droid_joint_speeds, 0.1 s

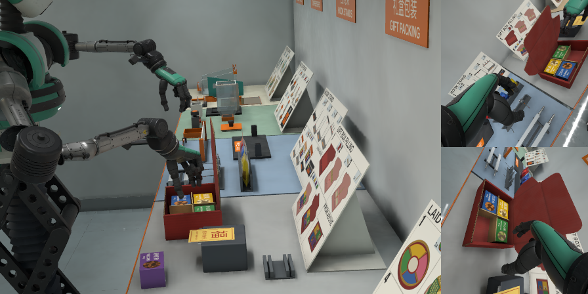R joints 31 56 -51 115 54 -51 -17, 438 -144 154, 22 -11 -97, 47 88 0, 78, tips 15 1 125, 24 95 125, 6 94 125, -10 40 66, -21 39 59. L joints 31 87 -33 123 83 -52 6, 417 280 293, -1 -1 -100, -87 50 0, 45, tips 15 -17 125, 24 -77 126, 7 -77 126, -10 -41 66, -21 -39 59. Torso joints 405. Base. Camera 426 -1728 697, 6 96 -26, 99 -8 -6

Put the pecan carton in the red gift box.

[-0.64, 0.64, 0.32, 0.38, -0.52, 0.25, 1.31, 0.17, 0.000, 0.000, 0.000, 0.000, 0.000, 0.000, 0.000, 0.000, 0.000, 0.000, 0.000, 0.000, 0.000, 0.000, 0.000, 0.00, 0.00, 0.00, 0.01, 0.00, 0.00, 0.01, 0.54, 0.000, 0.000, 0.000, 0.000, 0.000, 0.000, 0.000, 0.000, 0.000, 0.000, 0.000, 0.000, 0.000, 0.000, 0.000, 0.000, 0.000, 0.000, 0.00]
